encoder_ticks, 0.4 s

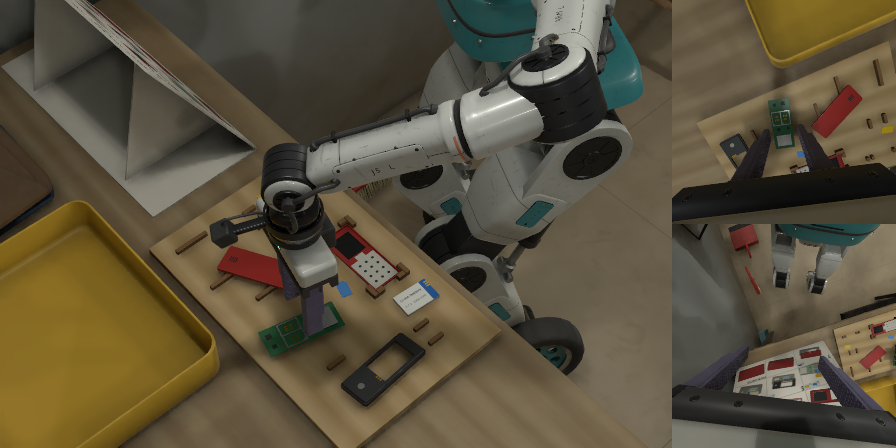R joints 112 19 -78 84 -70 110 -109, 436 -65 1093, 0 0 -100, 0 100 0, 128. L joints -51 118 30 90 109 -67 -152, 454 452 845, -1 0 -100, 22 -98 0, 50. Torso joints 306. Camera 574 1240 2041, -13 -60 -79, -97 24 -3
3318,2264,1158,3009,1247,3297,809,128,1469,3395,2393,3075,3291,1283,316,50,306

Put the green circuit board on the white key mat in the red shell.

3318,2263,1158,3008,1248,3297,808,128,1447,3402,2395,3061,3290,1303,306,50,306
